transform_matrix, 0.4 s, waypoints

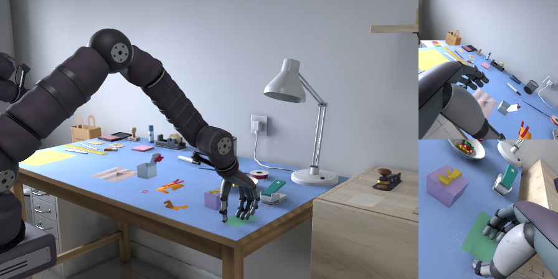R 669 -338 761, -11 1 -99, 99 -7 -11, 46, tips 15 12 140, 21 72 141, 4 73 141, -12 74 136, -27 76 121. L 524 237 1029, 69 -51 -51, -60 -80 0, 114, tips 15 24 137, 21 -109 141, 4 -109 141, -13 -110 136, -28 -111 118. Camera -330 -1110 1270, 74 63 -22, 65 -76 -1
right matrix: 0.075 0.991 -0.108 0.669 0.997 -0.074 0.014 -0.338 0.006 -0.109 -0.994 0.761; gripper: 0.046; thumb: 0.015 0.012 0.140; index: 0.021 0.072 0.141; middle: 0.004 0.073 0.141; ring: -0.012 0.074 0.136; little: -0.027 0.076 0.121
left matrix: 0.411 -0.598 0.688 0.524 -0.305 -0.802 -0.514 0.237 0.859 0.001 -0.512 1.029; gripper: 0.114; thumb: 0.015 0.024 0.137; index: 0.021 -0.109 0.141; middle: 0.004 -0.109 0.141; ring: -0.013 -0.110 0.136; little: -0.028 -0.111 0.118

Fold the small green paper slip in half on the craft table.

right matrix: 0.076 0.991 -0.106 0.665 0.997 -0.075 0.014 -0.338 0.006 -0.107 -0.994 0.756; thumb: 0.015 0.011 0.140; index: 0.021 0.073 0.141; ring: -0.013 0.075 0.136
left matrix: 0.410 -0.598 0.688 0.524 -0.305 -0.801 -0.514 0.238 0.859 0.001 -0.512 1.029
